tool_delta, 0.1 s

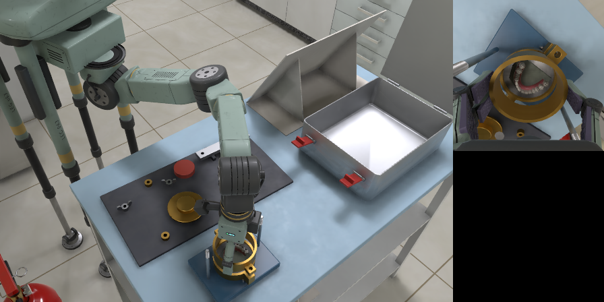R 25 789 465, -1 100 0, -27 0 -96, 95. Base. Camera 862, 1 72 69, 100 -1 0

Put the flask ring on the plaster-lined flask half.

R499500504500500500489
